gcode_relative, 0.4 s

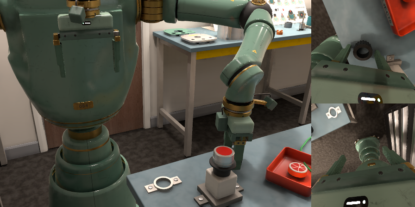R 348 19 238, 0 0 -100, 0 -100 0, 110. L 475 335 23, 0 0 -100, 97 -25 0, 70. Camera 1022 -23 453, -87 26 -42, 28 96 0

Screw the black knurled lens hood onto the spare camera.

T2 G91 G1 X-0.1 Y0.0 Z-0.7 A0.1 B0.1 C0.0 S30.1
